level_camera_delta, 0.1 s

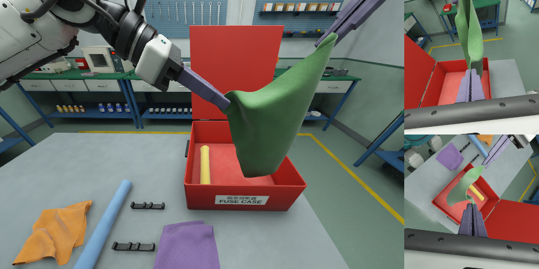R 237 11 310, -43 89 14, -51 -37 78, 2. L 44 116 282, 79 59 15, 12 8 -99, 2. Base. Head 0 36. Camera 1317, 0 59 81, 100 0 0

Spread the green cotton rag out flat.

R514502492493513502498 L497484498500501510498 E500501
